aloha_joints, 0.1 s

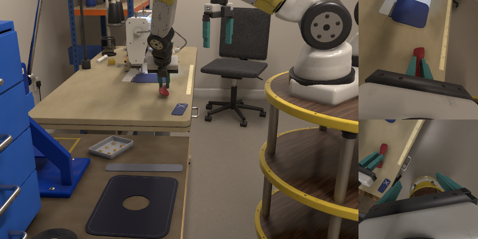R joints -19 34 -1 98 -11 51 25, 593 0 954, 0 0 -100, 0 -100 0, 110. L joints 38 55 31 102 1 8 -69, 705 174 798, 44 -41 -80, -67 -74 0, 14. Camera -452 1124 1224, 70 -62 -36, -66 -75 0
[0.656, 0.960, 0.544, 1.777, 0.024, 0.138, -1.201, 0.13, -0.334, 0.601, -0.013, 1.707, -0.188, 0.891, 0.445, 1.00]

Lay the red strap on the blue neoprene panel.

[0.603, 0.951, 0.533, 1.707, 0.037, 0.192, -1.167, 0.10, -0.333, 0.601, -0.012, 1.707, -0.188, 0.891, 0.445, 1.00]
